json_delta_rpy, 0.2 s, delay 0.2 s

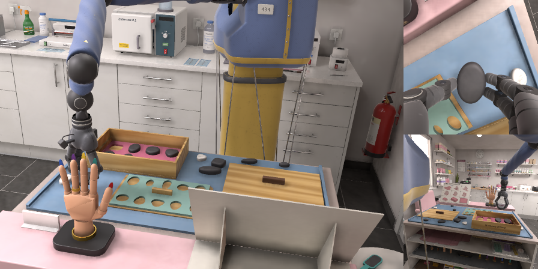R 750 -743 929, 1 0 -100, -72 -69 0, 48, tips 0 -36 176, 15 35 178, -15 35 178. Base. Camera 1942 -503 1629, -90 10 -42, 9 99 5

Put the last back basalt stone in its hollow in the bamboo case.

{"arm": {"position": {"x": -28.0, "y": 34.8, "z": 7.6}, "rotation": {"roll": -0.1, "pitch": -0.2, "yaw": 5.2}, "grip": 0.22}}
